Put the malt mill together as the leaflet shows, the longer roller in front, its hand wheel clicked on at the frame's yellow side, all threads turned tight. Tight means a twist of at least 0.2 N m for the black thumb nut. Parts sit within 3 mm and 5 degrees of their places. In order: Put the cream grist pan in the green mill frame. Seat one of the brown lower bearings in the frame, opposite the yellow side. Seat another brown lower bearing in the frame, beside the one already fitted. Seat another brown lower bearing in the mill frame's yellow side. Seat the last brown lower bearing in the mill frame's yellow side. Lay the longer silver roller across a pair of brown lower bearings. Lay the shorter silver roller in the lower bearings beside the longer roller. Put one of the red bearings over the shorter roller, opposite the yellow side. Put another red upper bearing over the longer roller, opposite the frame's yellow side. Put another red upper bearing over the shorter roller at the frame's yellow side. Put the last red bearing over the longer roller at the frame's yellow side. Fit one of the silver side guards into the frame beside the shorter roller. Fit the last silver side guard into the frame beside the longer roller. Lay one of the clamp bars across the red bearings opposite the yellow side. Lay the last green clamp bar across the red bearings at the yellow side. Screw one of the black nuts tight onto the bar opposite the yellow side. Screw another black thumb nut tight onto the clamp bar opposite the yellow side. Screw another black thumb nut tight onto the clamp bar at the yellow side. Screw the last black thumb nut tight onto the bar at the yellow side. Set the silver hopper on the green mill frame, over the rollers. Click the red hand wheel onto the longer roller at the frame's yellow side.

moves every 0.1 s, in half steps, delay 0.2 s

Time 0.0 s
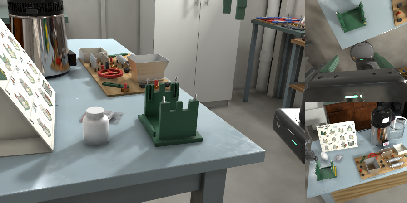C521 R551528476500600500494500600110e639461506

hold
B501498501
B503493503
B507485505
B510477508
R498500505 B513470511
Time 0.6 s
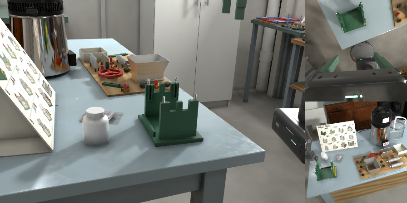C521 R551528477500600500494500600110e638461507

B516464513
B520459515
B522453518
B524448520
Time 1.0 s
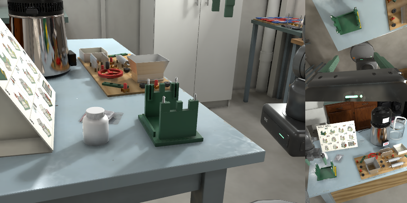C521 R545528487500600500490500600110e632461518

B526444521
B528441522
B530438523
B530436523
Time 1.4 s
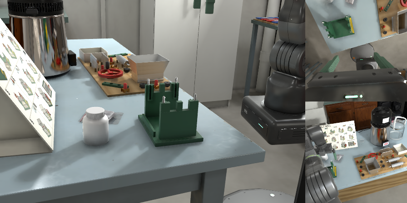C521 R534528503500600500484500599110e619461538

B530436524
B530436524
B530437523
B529439523
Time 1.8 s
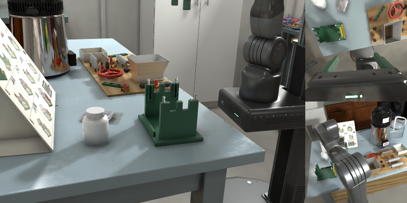C521 R519528521500600500477500597110e602461562

B528441522
B526445521
B524449519
B522454517
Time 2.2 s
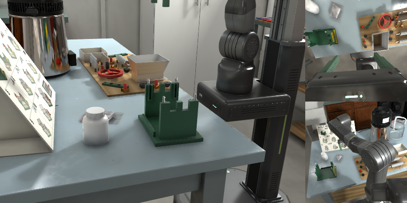C521 R504528537500600500471500596110e584461584

B519459515
B516465513
B512472510
B509480507
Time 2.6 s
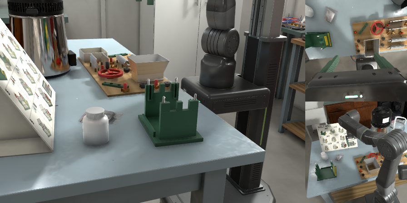C521 R493528548500600500466500594110e569461600

B506487505
B503494503
hold
hold
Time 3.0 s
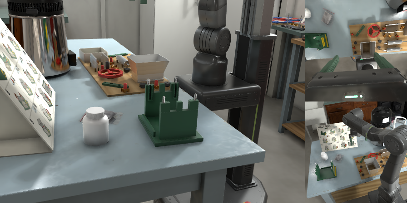C521 R488528552500600500464500593110e562461607

R501504513
R496510530
R493518550499500503500
R491524565498500505500
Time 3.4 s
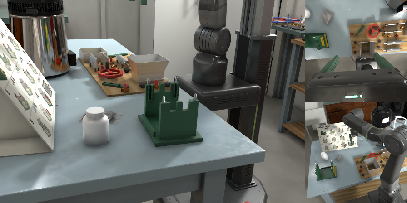C521 R488528554500600500464500593110e562461607

R490528579498500505500
R489532587498500505500
R487534592497500506500
R487534592498500508500
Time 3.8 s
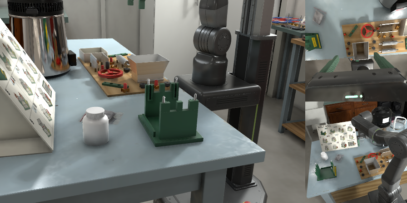C521 R486534569497600499464500593110e567461612

R487534592499500507500
R487534592499500507500
R486536590499500507500
R487534587498500505500
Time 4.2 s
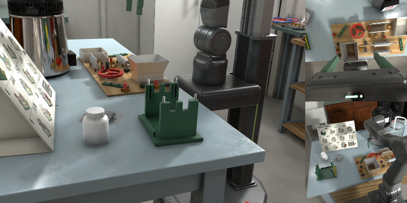C521 R483542589492600496464501593110e574461614

R490530579500500504500
R490526568500500504500
R492518548
R494512531
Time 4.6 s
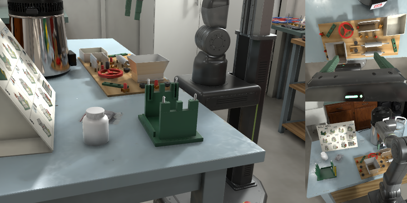C521 R481549607488599495463501593110e575461612

R497506515
R500500504501500502500
hold
hold
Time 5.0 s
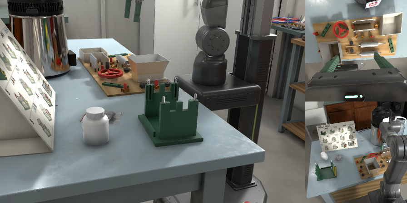C521 R479551613487599494463501593110e573461610

R491508509502494499500
R481516524502482499460
R468528541503468498460
R457536554504454500460
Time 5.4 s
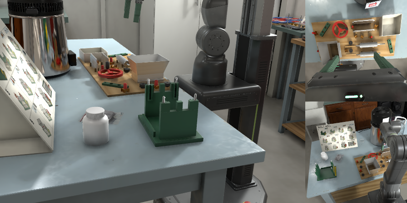C521 R478552614487599495460500592110e573461610

R448542563506440499460
R447544569508432498460
R445546570508428498460
R447546569508426498460
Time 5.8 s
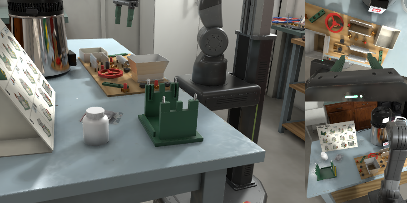C521 R469560626491599494429498570070e558461609

R449544568508426498500
R449544568508426498500
R449550568508428498500
R451556564506430499500
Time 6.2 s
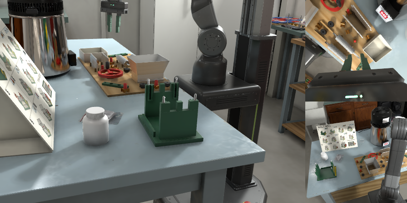C521 R457570642496600495402497522026e536464614

R460558555506438499500
R469558543506450499500
R483546523504468500500
R493532508504482503500
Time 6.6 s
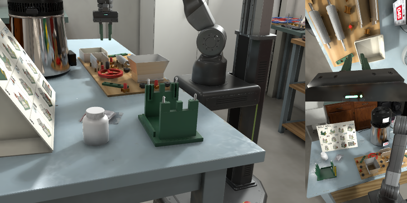C521 R447583655500600498404499473026e518472621

R500514500501492502500
hold
hold
hold
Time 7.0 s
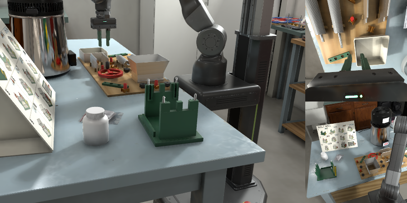C521 R445589657500600500408500461026e512475623

hold
R503498498
hold
R503498498
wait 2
R501486493500516500500
R498476488500534500500
R495478480501550502500
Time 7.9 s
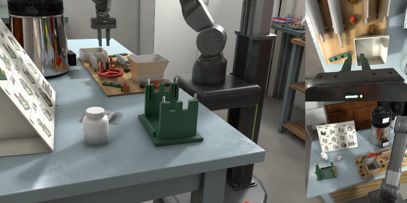C521 R445589657500600500408500462026e512475623

R492486474501562502500
R491492471500568500500
R489494472500568500500
R491496471500568500500
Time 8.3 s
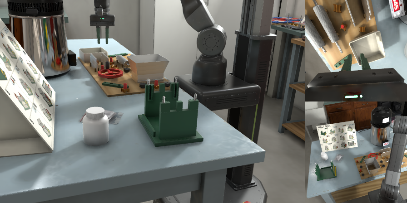C521 R444585653499600500400499496026e514474621

R492498470500568500500
R492500473500568500500
R492502473500568500500
R491506471500568500500
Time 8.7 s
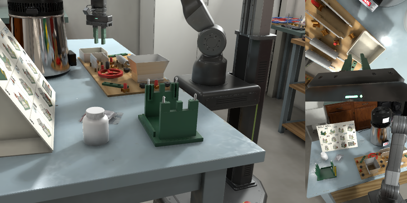C521 R442584647499600500411499546026e513474618

R491510471500566500500
R494516478500554500500
R498518488500538500500
R500510496498520501500
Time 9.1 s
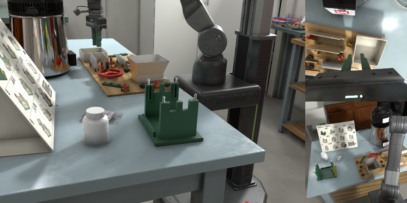C521 R439586641500600501445499583026e511475616

R501502497
R503498498500502500500
hold
hold
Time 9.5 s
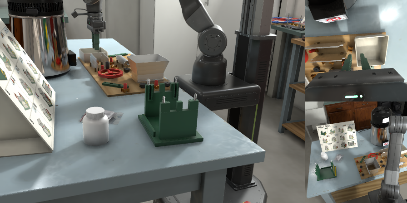C521 R438588640500600500461500592026e510476615

R503508501
R501518502
R500528500
R502532499
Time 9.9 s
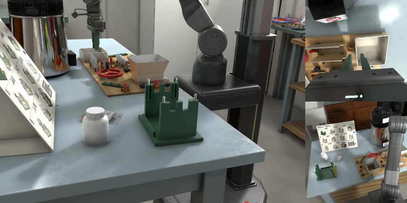C521 R438589639500600500461500592026e509476615

R503526498
R502518499
R502508499
hold
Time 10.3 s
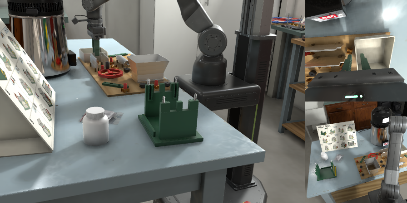C521 R438596640501600500461500592026e506478616

hold
R503498501500498500474
hold
R502500499
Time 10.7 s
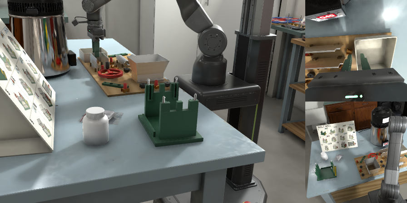C521 R438597640500600500461500592026e505478616

hold
hold
hold
R503494498
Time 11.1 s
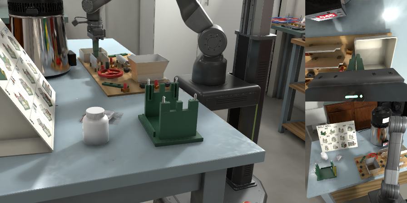C521 R438597640501600500460500592002e505479616

R503482498
R503464498
R507440492501496502500
R513424479501490502500
R526426453500486500500
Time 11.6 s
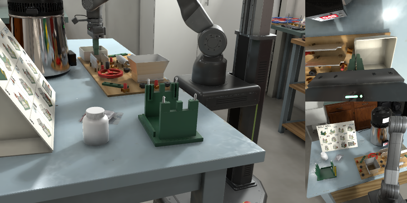C521 R438594639501600500460500592002e507477615

R539442427500482500500
R547460412500480500500
R551474407500480500500
R553484406500480500500
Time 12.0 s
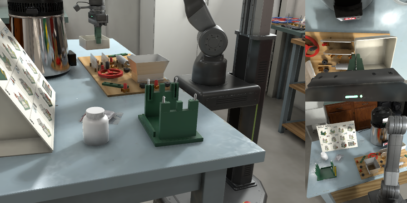C521 R443579630500600501451500587002e519470611

R553488406500478500500
R552488404497476499500
R552488404497476499500
R552488404500476500500
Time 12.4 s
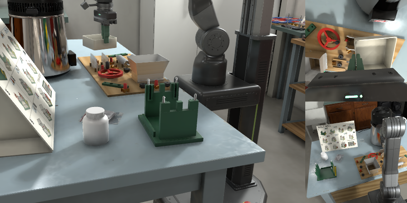C521 R454575610500600501438499579002e532466604

R552490404500476500500
R553490406500476500500
R551488407498474501500
R552488404497474499500
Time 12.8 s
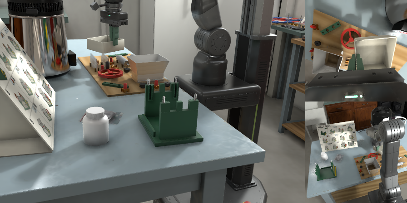C521 R465573589500600501425499566002e542463601

R552488404499474498500
R550490405500474500500
R549490404498474501500
R549488404497474499500
